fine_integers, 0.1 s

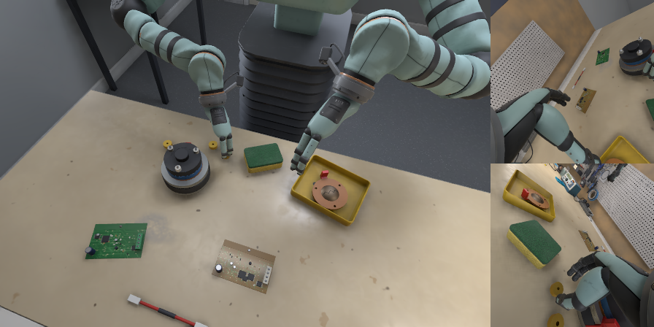R 447 -79 797, 0 0 -100, 85 53 0, 35, tips 13 15 104, 18 64 105, 4 63 105. L 514 131 953, 1 0 -100, -93 35 -1, 81, tips 13 16 100, 18 -95 101, 3 -95 102. Base. Camera 851 103 1353, -54 -17 -82, -32 95 2
44704,-7851,79747,-15163,-27510,20,3546,1261,1542,10439,1796,6356,10528,351,6341,10500,51412,13142,95307,-17804,25801,-124,8060,1277,1630,9964,1786,-9510,10095,308,-9533,10191,0,0,0

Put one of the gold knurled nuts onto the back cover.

44681,-7890,79389,-15171,-27523,10,3528,1283,1579,10443,1794,6367,10527,353,6347,10496,51396,13167,95308,-17803,25797,-119,8045,1272,1631,9962,1777,-9566,10035,309,-9537,10185,5,7,3
